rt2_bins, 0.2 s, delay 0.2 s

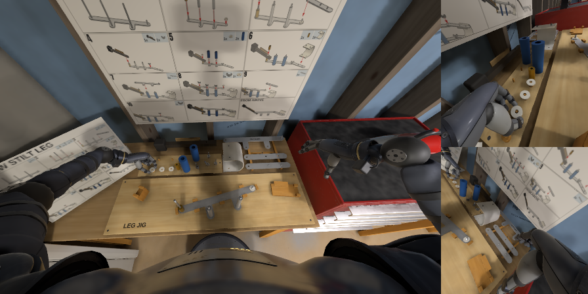R 385 -359 249, -1 9 -100, 91 42 3, 96, tips 15 -12 123, 21 106 124, 4 106 125, -13 107 122, -28 104 102. L 511 348 17, -27 -32 -91, -72 69 -3, 12, tips 15 -27 124, 16 -65 125, 6 -44 72, -10 -40 64, -21 -39 58. Base. Camera 124 -3 720, 59 -3 -80, -4 -100 0

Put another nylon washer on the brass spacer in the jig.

0 128 128 128 128 128 128 0 128 128 128 128 128 128 128 128 128 128 128 128 128 128 128 119 110 149 128 128 118 255 128 132 129 127 124 129 128 128 127 128 128 127 128 128 127 128 128 128
